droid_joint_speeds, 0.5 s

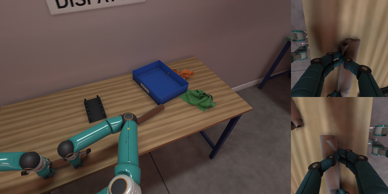R joints 102 49 -66 132 79 -98 -76, 383 -62 41, 23 0 -97, -97 0 -23, 0, tips 0 -7 146, 12 4 148, -12 5 147. L joints 128 57 -96 134 -95 72 104, 387 81 42, 23 0 -97, 97 0 23, 0, tips 0 8 146, 12 -5 147, -12 -4 147. Torso joints 411. Base. Camera -136 -221 977, 63 -28 -72, -39 -92 1

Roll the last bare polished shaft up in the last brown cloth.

[-0.01, 0.00, 0.01, 0.02, 0.02, 0.01, 0.02, 1.00, 0.000, 0.000, 0.000, 0.000, 0.000, 0.000, 0.000, 0.000, 0.000, 0.00, -0.01, 0.01, 0.01, 0.02, 0.01, 0.01, 1.00, 0.000, 0.000, 0.000, 0.000, 0.000, 0.000, 0.000, 0.000, 0.000, 0.000, 0.000, 0.000, 0.000]
